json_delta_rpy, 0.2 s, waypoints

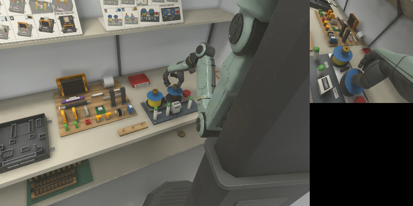R 503 74 123, 0 0 -100, 60 80 0, 34, tips 34 33 148, 31 87 150, 8 86 150, -14 48 80. Base. Camera -332 297 747, 74 -11 -67, -10 -99 6

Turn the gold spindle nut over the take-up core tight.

{"arm": {"position": {"x": 0.2, "y": 18.3, "z": 0.9}, "rotation": {"roll": 0.0, "pitch": -0.2, "yaw": 0.5}, "grip": 0.20, "thumb": {"thumb_x": -20.0, "thumb_y": 11.0, "thumb_z": -3.0}, "index": {"index_x": 0.0, "index_y": -0.1, "index_z": 0.0}, "ring": {"ring_x": 0.0, "ring_y": 0.0, "ring_z": 0.1}}}
